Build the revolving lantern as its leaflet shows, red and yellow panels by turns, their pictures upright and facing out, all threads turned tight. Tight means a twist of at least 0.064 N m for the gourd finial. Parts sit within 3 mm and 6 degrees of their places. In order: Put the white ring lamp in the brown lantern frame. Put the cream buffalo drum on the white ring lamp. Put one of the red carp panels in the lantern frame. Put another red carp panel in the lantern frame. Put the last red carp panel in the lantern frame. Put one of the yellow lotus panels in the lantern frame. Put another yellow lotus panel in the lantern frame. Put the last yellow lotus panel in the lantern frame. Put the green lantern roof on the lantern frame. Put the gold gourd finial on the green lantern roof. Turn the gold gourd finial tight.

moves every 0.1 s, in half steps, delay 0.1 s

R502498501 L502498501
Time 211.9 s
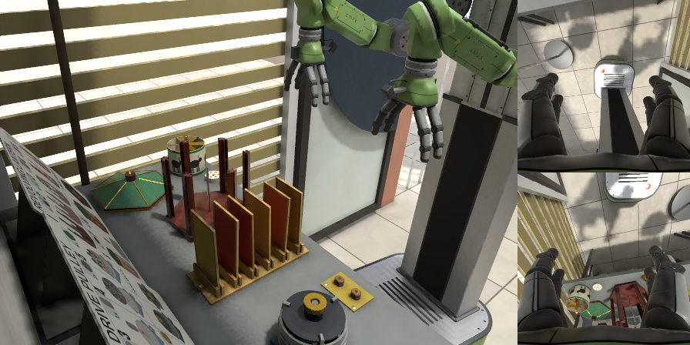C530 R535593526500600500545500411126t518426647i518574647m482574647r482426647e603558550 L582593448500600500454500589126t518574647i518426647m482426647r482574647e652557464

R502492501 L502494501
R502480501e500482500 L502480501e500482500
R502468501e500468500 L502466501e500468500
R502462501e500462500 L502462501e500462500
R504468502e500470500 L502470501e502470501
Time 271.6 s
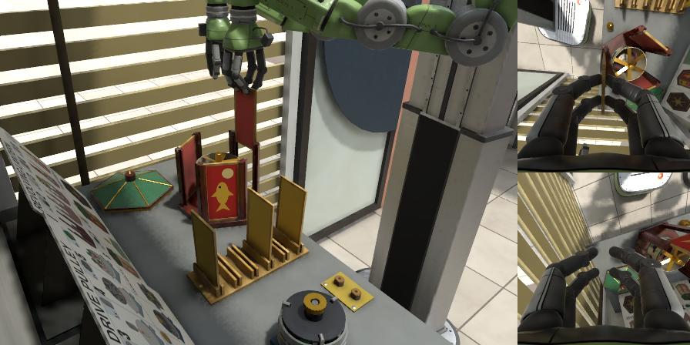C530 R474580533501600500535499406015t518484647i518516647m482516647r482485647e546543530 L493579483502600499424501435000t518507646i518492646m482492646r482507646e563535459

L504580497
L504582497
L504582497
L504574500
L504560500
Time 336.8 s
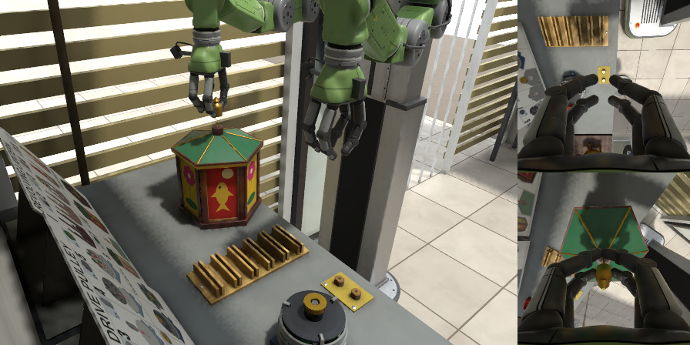C530 R473584471500600500534500594000t519491642i518504641m482517646r482482646e511540536 L534579411500600500582500557015t518515646i518484646m482485647r482515646e576544470

Rt500493503i500509504m500496499r500504499
Rt500503499i500496498m500486495r500514495
Rt500513495i500483492m500477490r500523490
Rt500513495i500483492m500477490r500523490
Rt500507497i500490496
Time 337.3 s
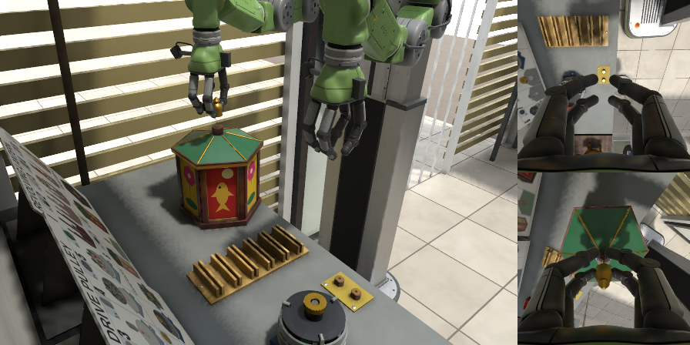C530 R473584471500600500534500594000t519492642i518504640m482517646r482482646e511540536 L534579411500600500582500557015t518515646i518484646m482485647r482515646e576544470

Rt500498500i500502501m500486494r500514495
Rt500491503i500511505m500496499r500504499
Ri500512504m500497499r500503499
Rt500497501i500506502m500493498r500507498
Rt500507497i500491496m500483493r500516494
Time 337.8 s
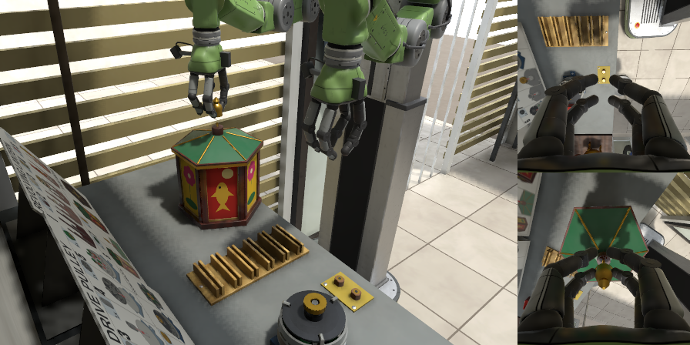C530 R473584471500600500534500594012t519485645i518513644m482518646r482482646e511540536 L534579411500600500582500557015t518515646i518484646m482485647r482515646e576544470

Rt500513495i500482492m500476490r500524490
Rm500477490r500523490
Ri500492496
Rt500498501i500502501m500487495r500513495
Rt500491503i500512504m500498499r500503499
Ri500512504
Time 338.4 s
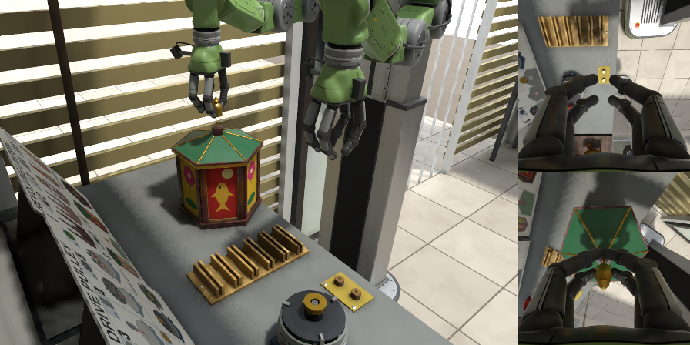C530 R473584471500600500534500594002t519489644i518507642m482517646r482482646e511540536 L534579411500600500582500557015t518515646i518484646m482485647r482515646e576544470

Rt500497501i500504502m500492498r500508498
Rt500508497i500490496m500482493r500517493
Rt500513495i500481492m500476490r500523490
Ri500485493r500523490
Ri500492496
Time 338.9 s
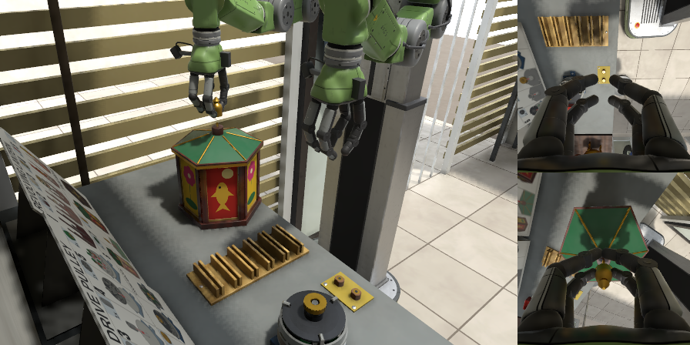C530 R473584471500600500534500594000t519492642i518503641m482517646r482482646e511540536 L534579411500600500582500557015t518515646i518484646m482485647r482515646e576544470

Rt500498500i500503501m500487495r500513495
Rt500491503i500512504m500498499r500503499
Ri500512504
Rt500497502i500504502m500492498r500508498
Rt500508497i500490496m500482493r500517494
Rt500514494i500481492m500476489r500523490
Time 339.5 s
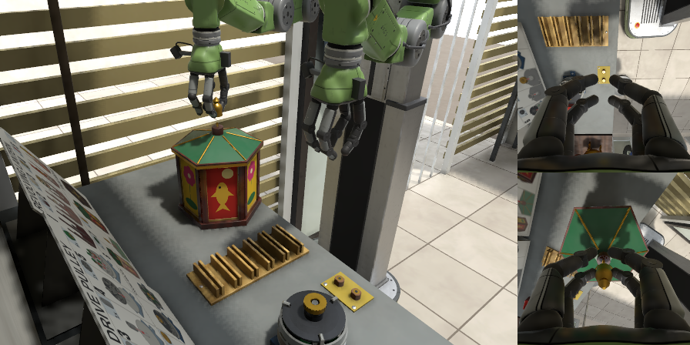C530 R473584471500600500534500594007t519487644i518510643m482517646r482482646e511540536 L534579411500600500582500557015t518515646i518484646m482485647r482515646e576544470

Rt500511495i500485493r500523490
Rt500505498i500492496
Rt500498501i500503501m500487495r500513495
Rt500491504i500512505m500498500r500503500
Rt500491503
Rt500497501i500504502m500492498r500508498
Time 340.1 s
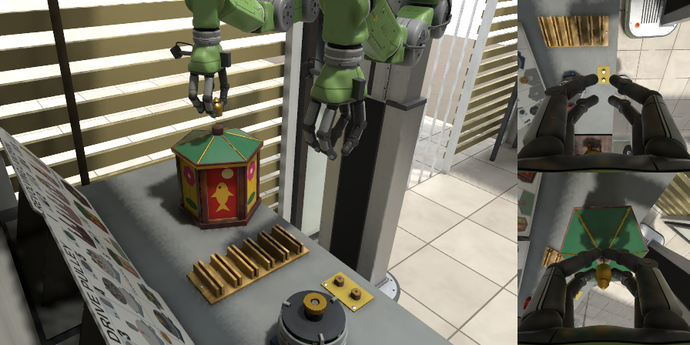C530 R473584471500600500534500594007t519486645i518510644m482518646r482481646e511540536 L534579411500600500582500557015t518515646i518484646m482485647r482515646e576544470

Rt500508496i500490495m500482493r500518493
Rt500514494i500481491m500476489r500524489
Ri500485493
R501502503499498502500t500505498i500492497
R501508503501498503500t500498501i500502501m500486495r500514495
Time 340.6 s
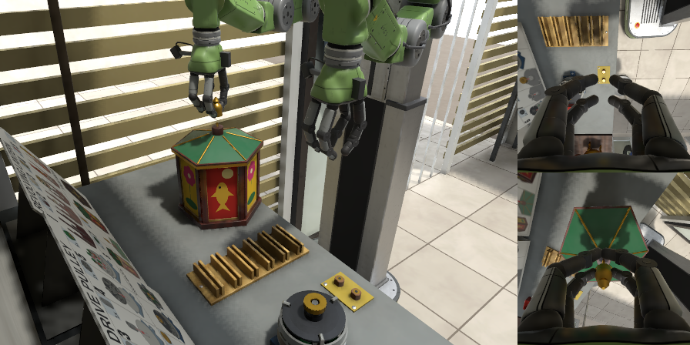C530 R473584471499600500534500594000t519492642i518504641m482517646r482482646e511540536 L534579411500600500582500557015t518515646i518484646m482485647r482515646e576544470

R501514503501500503500t500491503i500511504m500496499r500504499
R499514502500500504500t500491503i500512504m500497499r500503499
R501514503t500497501i500506502m500493497r500507497
R501514503t500507497i500491496m500483493r500517493
R500512504t500513495i500482492m500476490r500524490
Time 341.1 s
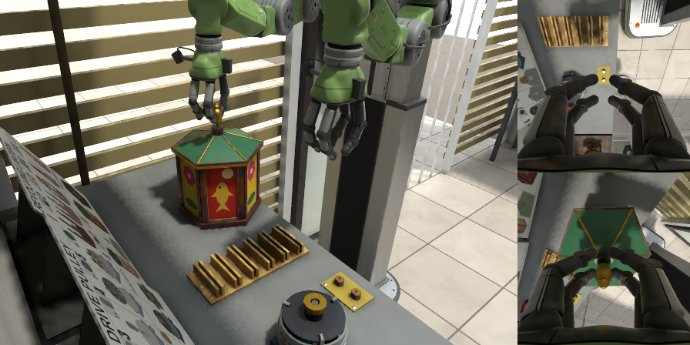C530 R473588471497600501533501594012t519485645i518513644m482517646r482481646e511543536 L534579411500600500582500557015t518515646i518484646m482485647r482515646e576544470

R501510503t500511496m500477490r500523490
R501506503t500506498i500492496
R501502503t500499501i500502501m500486495r500514495
Rt500491503i500511505m500497499r500504499
Ri500512505r500503500
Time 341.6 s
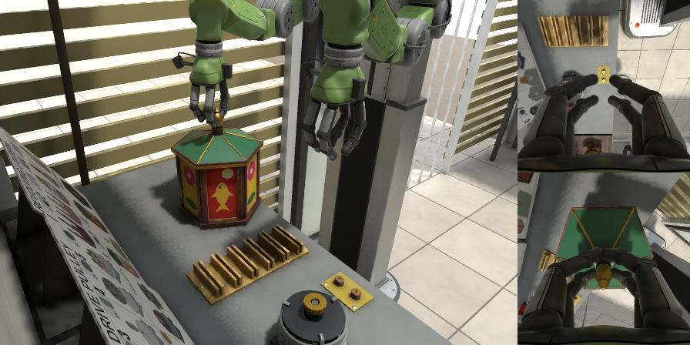C530 R473590471497600501533501594000t519491643i518505641m482517646r482482646e512544536 L534579411500600500582500557015t518515646i518484646m482485647r482515646e576544470

Rt500496501i500505502m500493498r500507498
Rt500507498i500491496m500484494r500517494
Rt500513495i500481491m500477490r500524490
R500500504i500485493
Ri500492496r500523490
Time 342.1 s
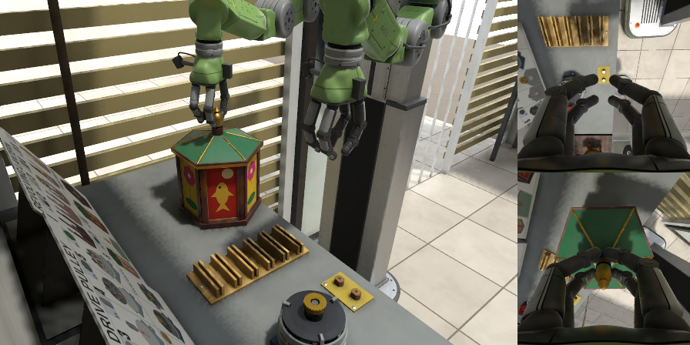C530 R473590471497600500533501594000t519492643i518503641m482517646r482482646e512544537 L534579411500600500582500557015t518515646i518484646m482485647r482515646e576544470

Rt500499500i500502501m500486495r500514495
Rt500492503i500511504m500497499r500504499
Rt500491503i500512504r500503499
Rt500497501i500505502m500492498r500508498
Rt500507497i500491496m500483493r500518493
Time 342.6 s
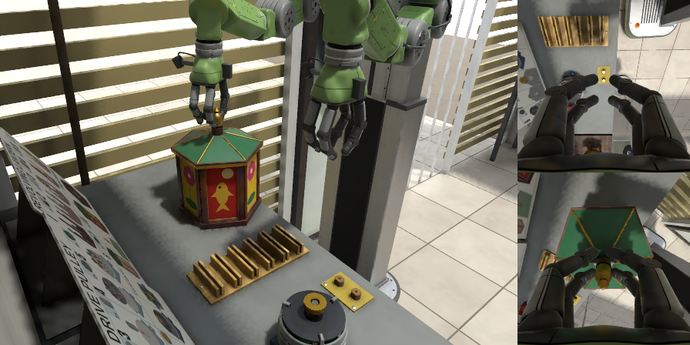C530 R473590471497600500533501594011t519485645i518512644m482517646r482481646e512544537 L535579411500600500582500557015t518515646i518484646m482485647r482515646e576544470

Rt500514495i500482492m500477490r500524490
Rt500511496
Rt500505498i500493497m500479491r500522491
Rt500497501i500503502m500489496r500512496
Rt500490503i500512505m500498500r500503499
hold
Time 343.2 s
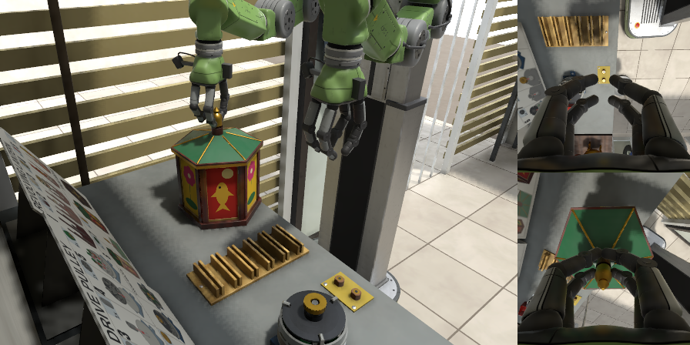C530 R473590471497600500533501594008t519486645i518510644m482517646r482481646e512544537 L534579411500600500582500557015t518515646i518484646m482485647r482515646e576544470

Rt500498500i500503501m500491497r500509497
Rt500509496i500488494m500482492r500519492
Rt500514494i500481491m500477489r500524489
Rt500510496i500486493m500478490r500524490
Rt500505498i500493497m500479491r500522491
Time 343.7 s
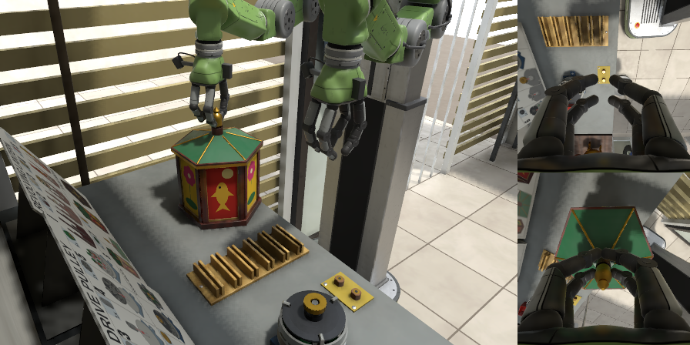C530 R473590471497600501533501594000t519492642i518504641m482516645r482482645e512544537 L534579411500600500582500557015t518515646i518484646m482485647r482515646e576544470

Rt500497501i500504502m500489496r500512496
Rt500491504i500513505m500498500r500503500
Ri500512504
Rt500498501i500503501m500492497r500509497
Rt500509496i500488495m500482493r500519493
Rt500514494i500481492m500477490r500524490
Ri500486493
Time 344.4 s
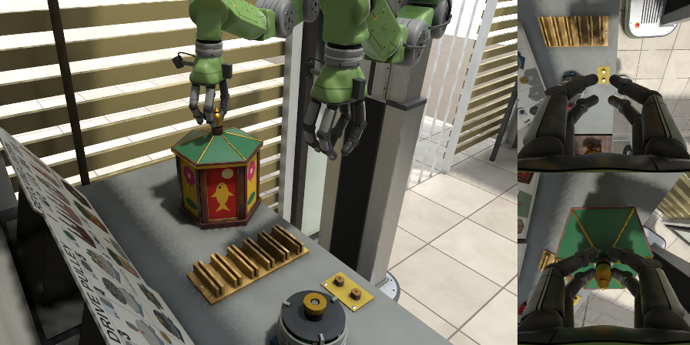C530 R473590471497600501533501594000t519490643i518506642m482516646r482482646e512544537 L534579411500600500582500557015t518515646i518484646m482485647r482515646e576544470

Rt500504498i500493497m500479491r500522491
Rt500497501i500503502m500488496r500512496
Rt500490503i500512504m500498499r500503499
Ri500512504
Rt500498501i500503501m500491497r500509497
Rt500509497i500489495m500482493r500519493
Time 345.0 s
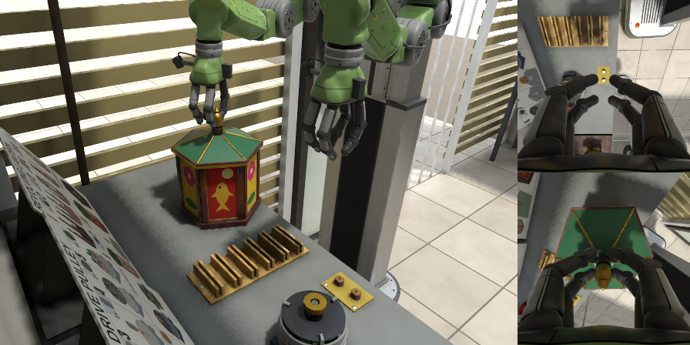C530 R473590471497600501533501594014t519484645i518514645m482517646r482481646e512544537 L534579411500600500582500557015t518515646i518484646m482485647r482515646e576544470

Rt500514495i500482492m500477490r500524490
hold
Rt500505498i500493497m500479491r500522491
Rt500497501i500504502m500489496r500512496
Rt500491503i500512505m500498500r500503499
hold
Rt500498500i500503501m500491497r500509497
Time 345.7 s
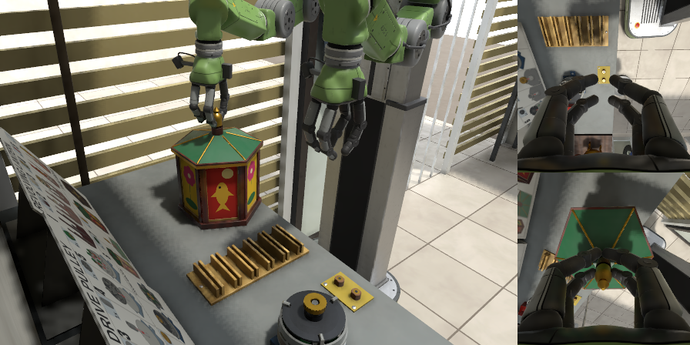C530 R473590471497600500533501594008t519486645i518510644m482517646r482481646e512544537 L534579411500600500582500557015t518515646i518484646m482485647r482515646e576544470

Rt500508497i500488495m500482493r500519493
Rt500513494i500482491m500477489r500524489
R501500503500506500500t500509497i500488494m500480491r500522491
R502500505500524500500t500502500i500497499m500483493r500518493
R505498509500546500500t500494503i500508504m500493498r500508498
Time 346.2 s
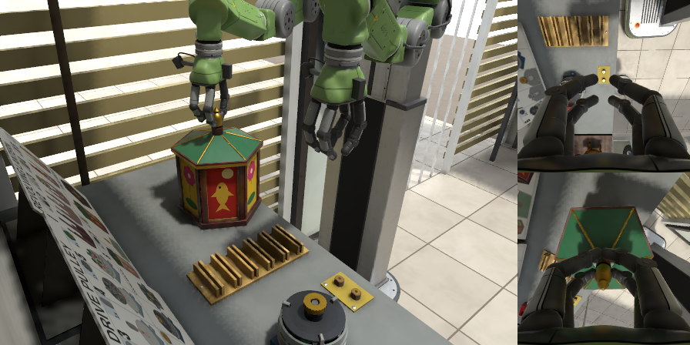C530 R473590471497600501537500593000t519492642i518504640m482516646r482482646e512544537 L534579411500600500582500557015t518515646i518484646m482485647r482515646e576544470

R508500511500568500500t500491503i500512505m500498500r500503500
R510500512500586500500t500494502i500509503m500496499r500505499
R513500511498600499500t500503499i500497499m500489496r500512496
R515500510498608499500t500508496i500489495m500484493r500517493
R517500506498612499500t500507497m500484494e504506502
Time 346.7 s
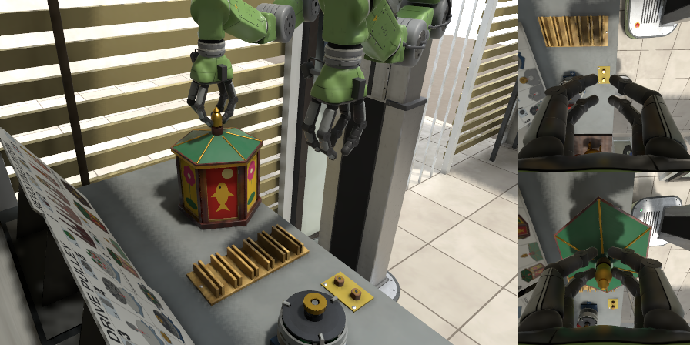C530 R476590474498600502595501532003t519489644i518508643m482517646r482482646e512549538 L534579411500600500582500557015t518515646i518484646m482485647r482515646e576544470

R519500503501612498500i500495498r500516494e504496500
R519500498501612498500t500501500m500485494e504496497
R516500495500612500500t500496502i500505502m500492497r500508497e502498496
R515498492497612501500t500493503i500509504m500496499r500504499e502500496
R512500488497612501500t500498501i500502501m500490497r500511497e501502494
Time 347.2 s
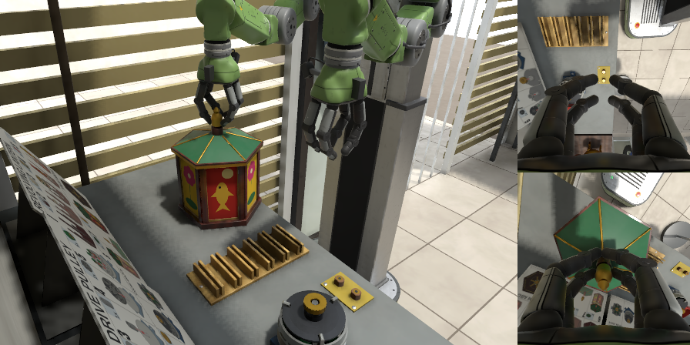C530 R480590472501600502575501434005t519487644i518509643m482517646r482481646e513548538 L534579411500600500582500557015t518515646i518484646m482485647r482515646e576544470

R509500487500612500500t500505498i500495497m500485494r500516494e498502490
R507500486500612500500i500492496e495504487
R503500486499612502500i500495498
R498498486497614501500t500501500i500498500e495504487
R495498487497612501500i500499500e493502488
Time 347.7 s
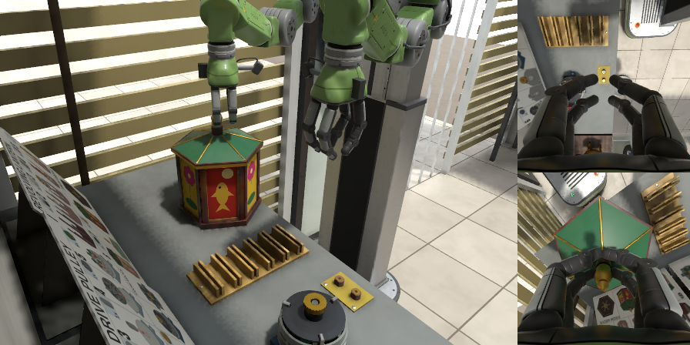C530 R481590468501600501480501402000t519491643i518505641m482516645r482482646e513550534 L534579411500600500582500557015t518515646i518484646m482485647r482515646e576544470

R493498488499610502500e492502485 Le498498499
R491500491500604500500
R490500493500592500500t500501499
R491498496499574502500
R494498499499552502500
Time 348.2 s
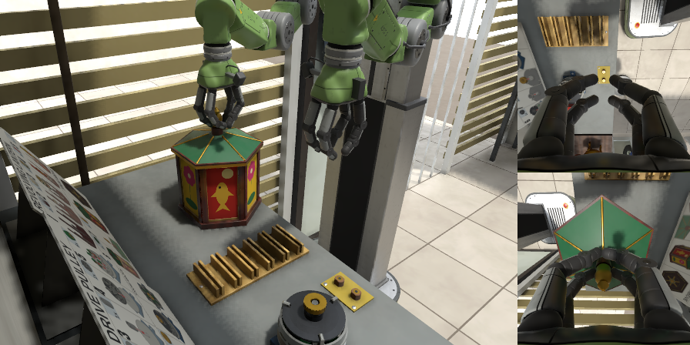C530 R479591465500600501414501449000t519491643i518505642m482516645r482482646e511552531 L534579411500600500582500557015t518515646i518484646m482485647r482515646e576544470

R497498501500526500500
hold
hold
hold
hold
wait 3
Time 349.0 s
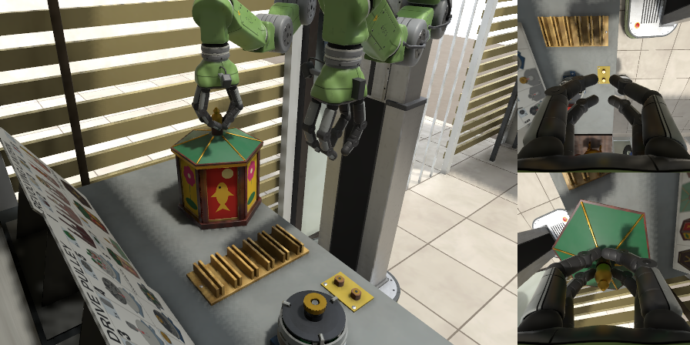C530 R478591465500600501407501464000t519491643i518505642m482517646r482482646e510552530 L534579411500600500582500557015t518515646i518484646m482485647r482515646e576544470

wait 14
Rt499500500i500500499m500487495r500514495
R501498503499502502500t500494502i500507502m500494498r500507498
Rt500487503i500517504m500505500r500497500
R501500503500496500500t500484503i500520505m500509501r500492501
R502500505500480500500m500510501r500492501
R505498507500460500500m500506501
R508498511500436500500r500498500
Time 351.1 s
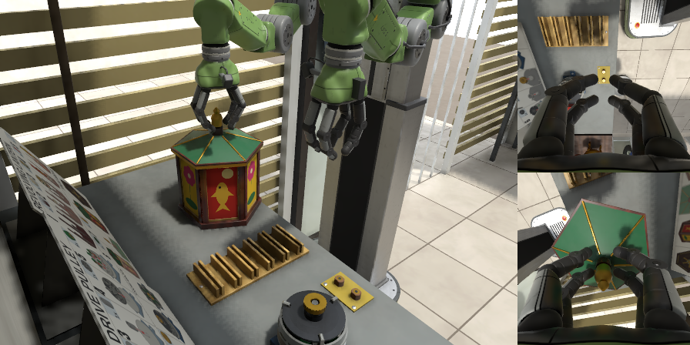C530 R478591465500600500411500455034t518474646i518525646m482526647r482475647e511552531 L534579411500600500582500557015t518515646i518484646m482485647r482515646e576544470

R507496512500416500500e506482514
R505496516500400500500
R503496517500390500500
R498498517500386500500
R496496513500386500500
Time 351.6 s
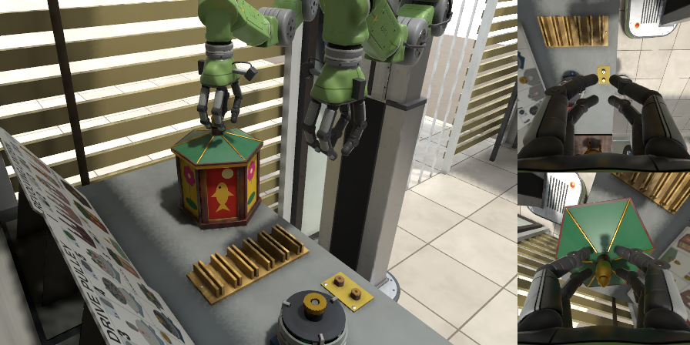C530 R480590468500600500477500403036t518473646i518526647m482527647r482474647e513548535 L535579411500600500582500557015t518515646i518484646m482485647r482515646e576544470

R494496508500386500500
R492496507499386502500
R493496505499386502500
R495496502502386501500
R496496500502384501500
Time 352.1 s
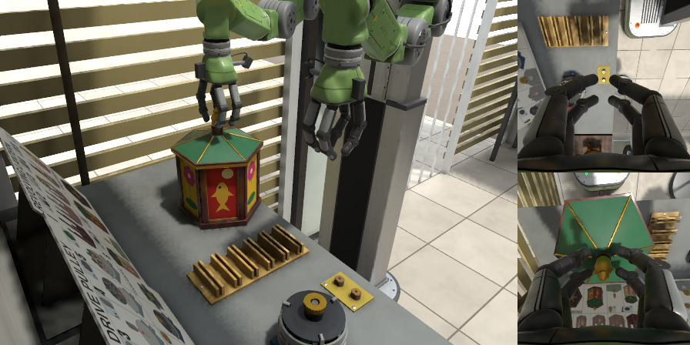C530 R478589470499600499574500433036t518473646i518526647m482527647r482474647e513543537 L534579411500600500582500557015t518515646i518484646m482485647r482515646e576544470

R496496498500384500500e497490496
R499496497500386500500
R502496496499386502500e500496496
R505496498499386502500e500502496
R509496500501384503500
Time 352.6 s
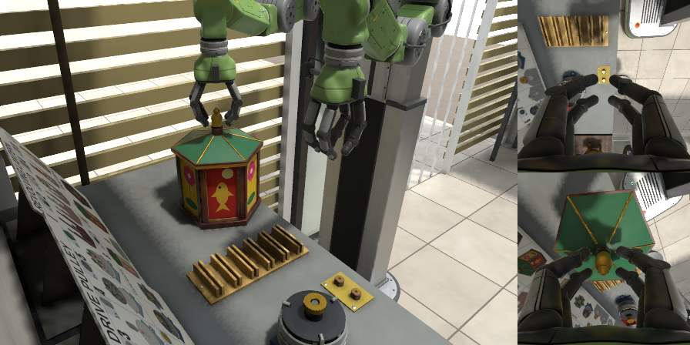C530 R477589468500600499594501534036t518473646i518526647m482527647r482474647e513541536 L534579411500600500582500557015t518515646i518484646m482485647r482515646e576544470

R508494502499384502500e503496499
R509496504500384500500e502504501
R510498507502386501500e502504501
R509496509502386501500e503502504
R506496514500386500500e503506508 Le498498499
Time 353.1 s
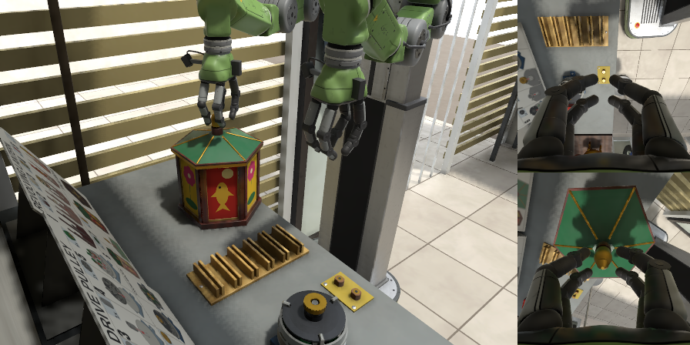C530 R479588469500600500515500599036t518473646i518526647m482527647r482474647e514541537 L534579411500600500582500557015t518515646i518484646m482485647r482515646e576544470

R504498515500386500500e502510510 Le498496499
R501496516499392502500e501508507 Le500496500
R498498517500400500500 Le497506496
R496498513500418500500
R497498510500438500500
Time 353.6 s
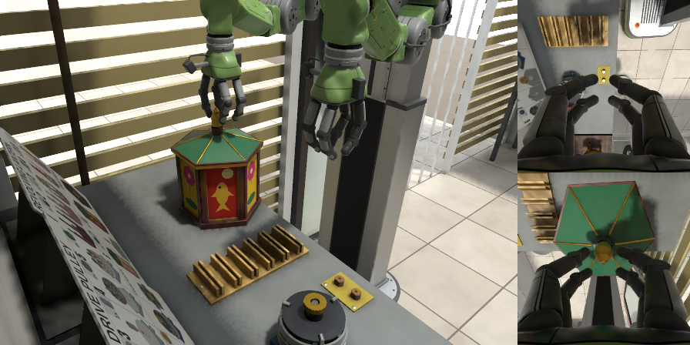C530 R480587472500600499426501567036t518473646i518526647m482527647r482474647e514541540 L534579411500600500582500557015t518515646i518484646m482485647r482515646e576544470

R499498506500464500500
R500498504
hold
hold
Rt500502500i500497500m500497500r500503500
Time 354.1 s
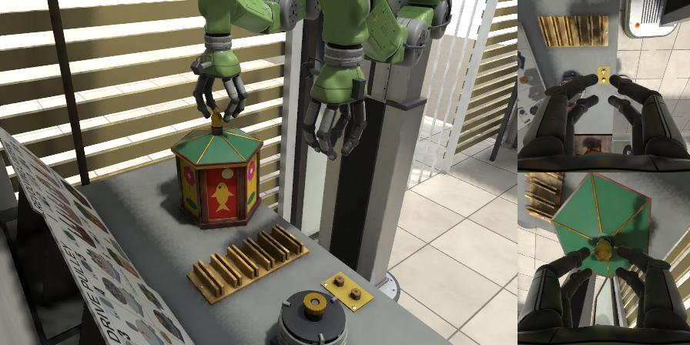C530 R479587473500600499413501549035t518474646i518526647m482526647r482474647e514540540 L534579411500600500582500557015t518515646i518484646m482485647r482515646e576544470

Rt500508500i500492500m500491500r500509500
Rt500512500i500488500m500488500r500512500
Rt500506500i500495500m500495500r500505500
Rt500504498i500493497m500493497r500507497
R501500503500504500500t500509496i500484493m500487494r500513494
R503500499500520500500t500515493i500476489m500481490r500519490
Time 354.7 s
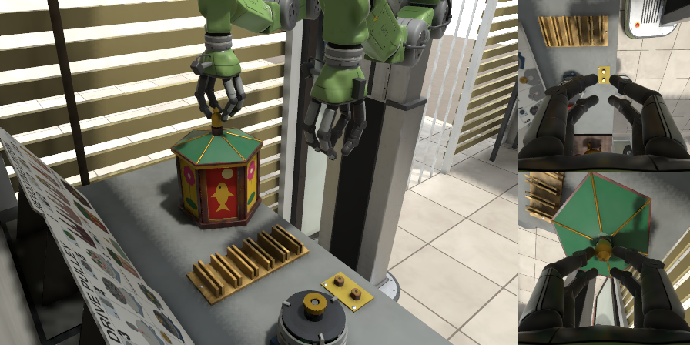C530 R479587473500600499413501550023t518481646i518519647m482515645r482486645e514540540 L535579411500600500582500557015t518515646i518484646m482485647r482515646e576544470

R505498498499538502500i500478491m500485493r500515493
R509498495499562502500t500516494i500476491m500490496r500510496
R509498491500584500500
R508498488500600500500
R507500486500610500500m500490496
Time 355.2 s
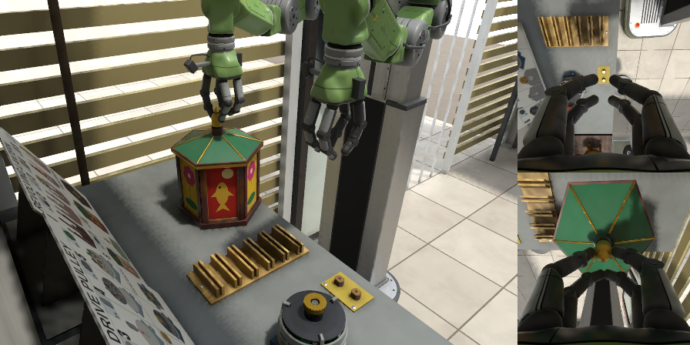C530 R481587471499600500452500588020t518481646i518518646m482506642r482494642e514543538 L535579411500600500582500557015t518515646i518484646m482485647r482515646e576544470

R503500484500614500500
R499500484498614499500
R495500487497616501500
R493500488499616502500e491502482
R487500489500616500500e490494484
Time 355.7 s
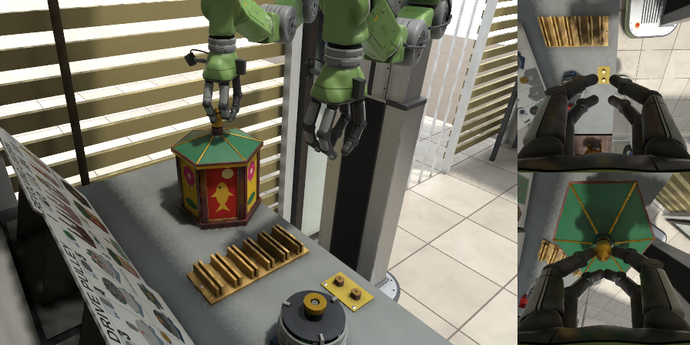C530 R481587467499600500553501585020t518481646i518518647m482506642r482494642e513547533 L534579411500600500582500557015t518515646i518484646m482485647r482515646e576544470

R486500493498614499500e489496486
R484500497498614499500e489500490
R483500498497616501500
R483500503499614502500e492504494
R483500507500614500500e492496498
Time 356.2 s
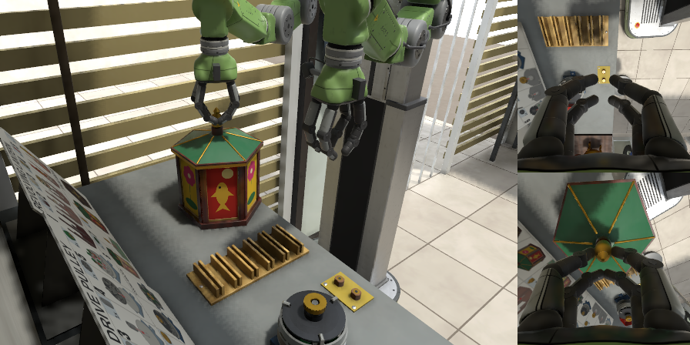C530 R476587464499600501598501483020t518481646i518518647m482506642r482494642e510547530 L535579411500600500582500557015t518515646i518484646m482485647r482515646e576544470

R486500511498614499500e494498504
R487500514497616501500e496502507
R489500517499616502500e496504507
R493500519500616500500e498504508
R497500521500616500500e501502512
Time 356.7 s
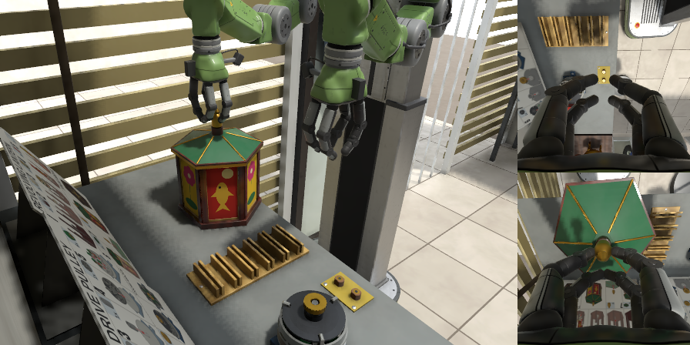C530 R473587467500600500542501409020t518481646i518518647m482506642r482494642e509547532 L534579411500600500582500557015t518515646i518484646m482485647r482515646e576544470

R501500521499614502500e503502513
R504500520499614502500e506502514
R508500520500614500500e506498514 Le498502499
R510500516500608500500e507506512
R512500512500598500500e505514507
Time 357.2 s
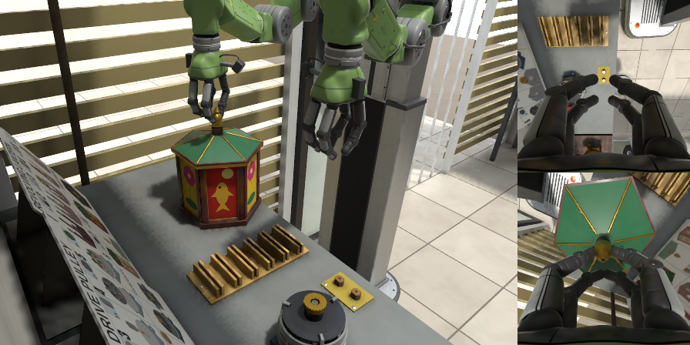C530 R474587472500600500433500426020t518481646i518518647m482506642r482494642e511548536 L534579411500600500582500557015t518515646i518484646m482485647r482515646e576544470

R511500510500580500500e505514504
R508500506500562500500
R505500503500536500500
hold
R501500503
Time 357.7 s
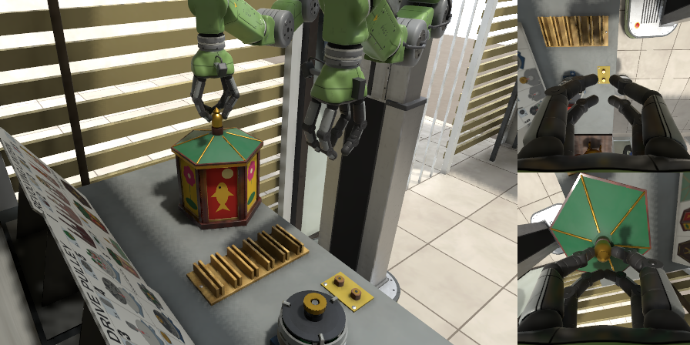C530 R475587473500600500406500465020t518481646i518518647m482506642r482494642e511550536 L535579411500600500582500557015t518515646i518484646m482485647r482515646e576544470

hold
Rt501512496i499482493m500493497r500508497
Rt500504499i500494498m500497499r500503499
Rt500499500i500501500m500501500r500499500
Ri500501500m500501500
R502500501500498500500t500498500i500501500m500502500r500498500
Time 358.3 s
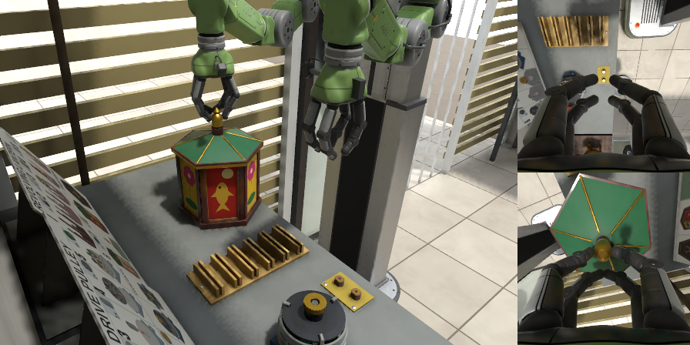C530 R475587473500600500407500464023t518480647i518519647m482507643r482493643e511550536 L534579411500600500582500557015t518515646i518484646m482485647r482515646e576544470

R498500499499482502500t500498500i500502500m500502500r500498500
R496500500499460502500t500494500i500505500m500508501r500492501
R493498496500436500500t500493500i500507500m500514503r500486503
R492498494500416500500t500495500i500505500m500514503r500486503
R491498491500400500500t500499500m500511502r500490502
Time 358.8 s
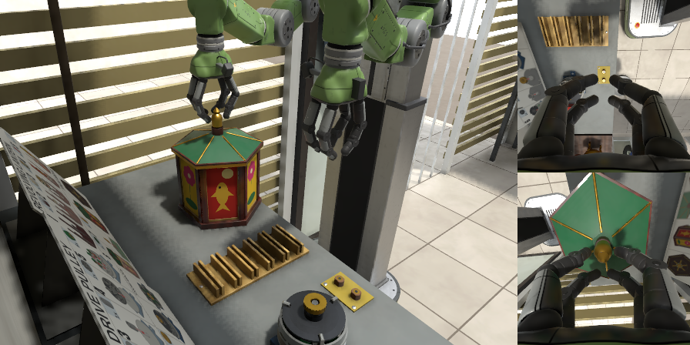C530 R474588472500600500432500427038t518472647i518526647m482519645r482480645e511548536 L534579411500600500582500557015t518515646i518484646m482485647r482515646e576544470

R493498488500390500500t500501500r500494501
R496498485500386500500m500504501
R501498485500386500500r500498501
R504498487499384502500
R506498487499384502500
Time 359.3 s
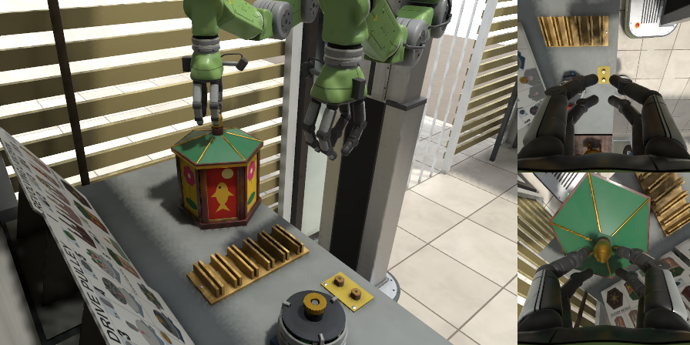C530 R473587468500600500520500402037t518473647i518527647m482526647r482474646e510543533 L534579411500600500582500557015t518515646i518484646m482485647r482515646e576544470

R510498489500386500500
R512498490500388500500
R516500495500386500500e505476498 Le498502499
R517500497500386500500
R518500500500386500500e508498502
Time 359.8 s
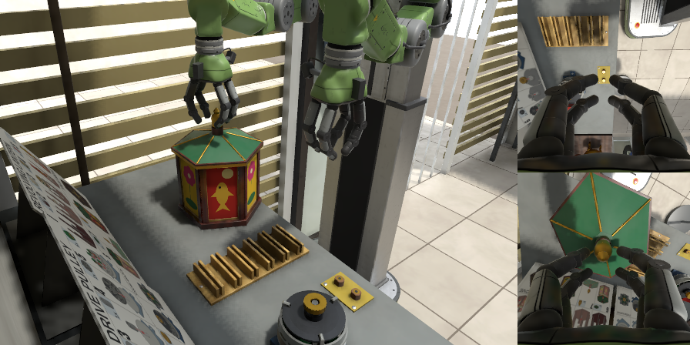C530 R476587465500600500598500481037t518473647i518527647m482526647r482474647e511537533 L534579411500600500582500557015t518515646i518484646m482485647r482515646e576544470

R518500504500386500500e507512504
R519496507500384500500e508510506
R517498511500384500500e507508508
R514500513500386500500e506508510
R510500516500386500500e505506512
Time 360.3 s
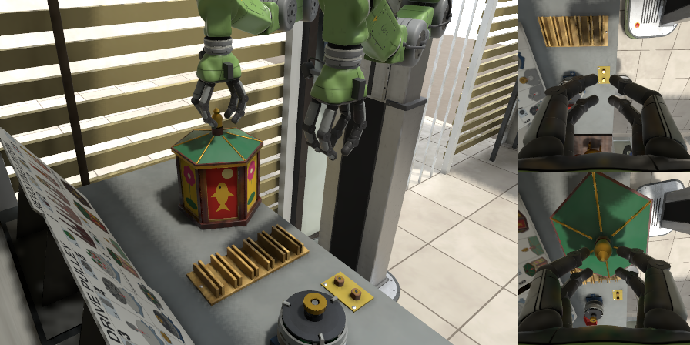C530 R480588466500600500571500570037t518473647i518527647m482526647r482474647e513539535 L534579411500600500582500557015t518515646i518484646m482485647r482515646e576544470

R506498519500386500500e505506512
R506498521500384500500e505510512
R501498521502384501500e504512511 Le498498499
R497500519502386501500e500508509
R494500517500392500500
